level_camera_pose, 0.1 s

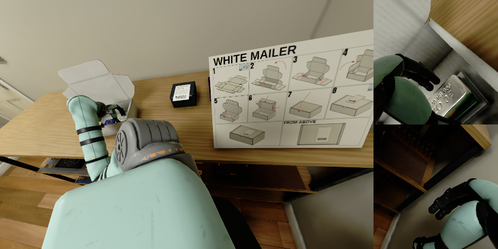R 305 470 -185, -5 100 -2, 39 3 92, 37, tips 13 14 105, 18 64 106, 4 64 105. L -424 394 428, 0 100 0, 11 0 -99, 56, tips 13 -5 105, 17 -74 106, 3 -73 105. Base. Head 69 46. Camera 1277, -16 76 63, 98 21 0
R576618204495600498539503592037t500500500i500500500m500500500 L394599357500600500511500401056t500500500i500500500m500500500 B500500500 E500500

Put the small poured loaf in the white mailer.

Rt500501500i501501499 L394598357500600500511500401069t499507500i501494500m500494500
